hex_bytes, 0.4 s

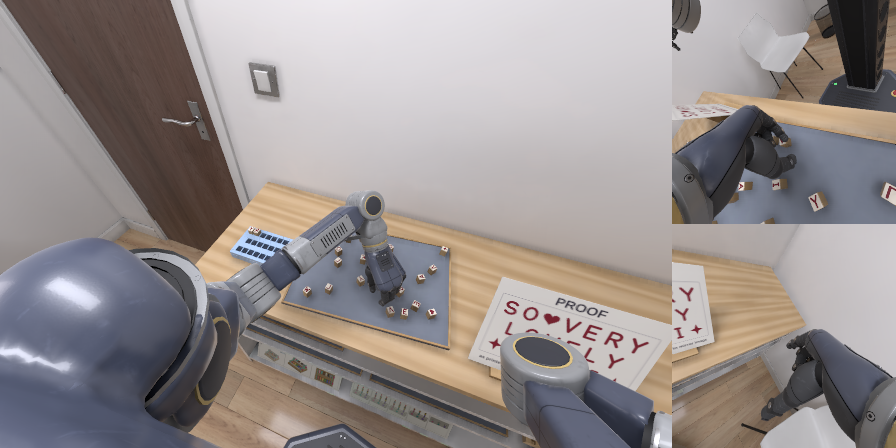R 536 444 -61, 0 100 0, 98 0 19, 72, tips 15 -12 123, 15 106 124, 6 44 75, -10 40 66, -22 39 60. L 103 629 340, 0 100 0, -47 0 88, 12, tips 15 -28 124, 15 -67 126, 6 -43 74, -10 -40 66, -21 -39 59. Base. Head 32 47. Camera 700, 0 73 68, 100 0 0

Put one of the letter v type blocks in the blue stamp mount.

7FA80880580080080040E80080080080080080080080080080080080080080080070F6568B57FE800A9BDF8800800800800800800800800800800800800800800800800800800800800
